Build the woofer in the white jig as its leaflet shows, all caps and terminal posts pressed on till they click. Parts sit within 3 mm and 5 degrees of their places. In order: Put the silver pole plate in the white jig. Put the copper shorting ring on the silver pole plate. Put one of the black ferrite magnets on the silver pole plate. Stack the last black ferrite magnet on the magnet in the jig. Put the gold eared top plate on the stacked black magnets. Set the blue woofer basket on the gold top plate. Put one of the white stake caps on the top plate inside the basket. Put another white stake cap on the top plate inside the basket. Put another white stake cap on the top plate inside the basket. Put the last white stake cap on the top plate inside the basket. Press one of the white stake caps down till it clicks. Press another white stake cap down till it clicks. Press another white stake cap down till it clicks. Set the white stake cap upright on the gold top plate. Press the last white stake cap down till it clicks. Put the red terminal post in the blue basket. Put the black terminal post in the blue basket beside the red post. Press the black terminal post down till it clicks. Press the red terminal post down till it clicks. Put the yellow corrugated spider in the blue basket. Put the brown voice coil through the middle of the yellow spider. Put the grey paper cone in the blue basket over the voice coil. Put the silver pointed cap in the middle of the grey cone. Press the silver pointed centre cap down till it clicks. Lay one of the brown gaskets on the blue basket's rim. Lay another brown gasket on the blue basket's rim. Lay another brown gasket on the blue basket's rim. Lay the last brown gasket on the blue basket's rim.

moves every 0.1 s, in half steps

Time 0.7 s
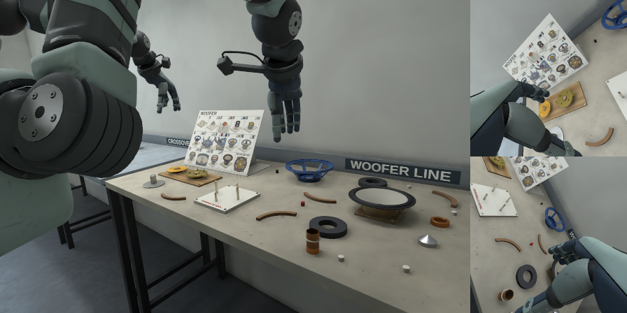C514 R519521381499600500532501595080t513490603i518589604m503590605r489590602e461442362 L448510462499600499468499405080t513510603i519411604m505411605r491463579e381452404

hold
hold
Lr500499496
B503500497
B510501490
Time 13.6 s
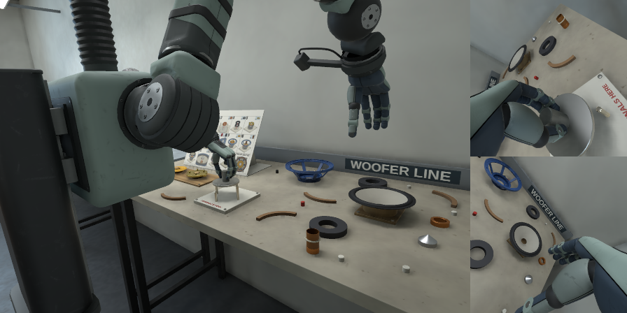C514 R557521377499600500569501573080t513490603i518589604m503590605r489590602e496441385 L486567462501600497412502548017t512477605i520447605m504447605r491464547e408485500

hold
hold
L497498496
L497502496
L499504497
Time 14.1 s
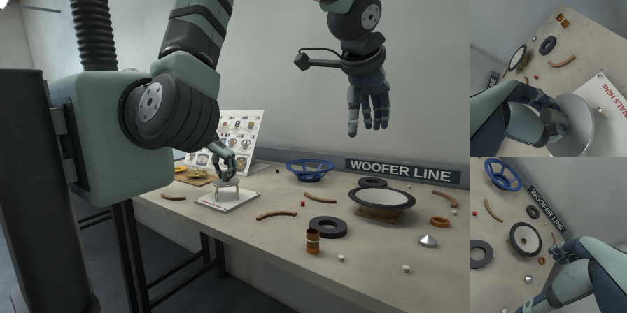C514 R557521377499600500569501573080t513490603i518589604m503590605r489590602e496441385 L486567462501600498412502548017t512477605i520447605m504447605r491464547e408485500

L498504499
L498504499501500498500
L498506499
L498506499
L498506499i498510497m501508497
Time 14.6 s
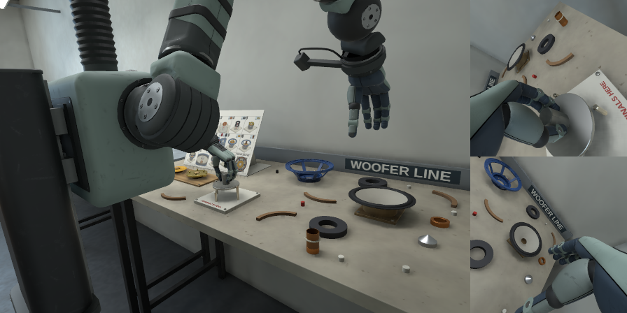C514 R557521377499600500569501573080t513490603i518589604m503590605r489590602e496441385 L486570462501600498412502548017t512477605i520447605m504447605r491464547e409486501

L499508497
L499508497
L498508499
L498506499
L497506496
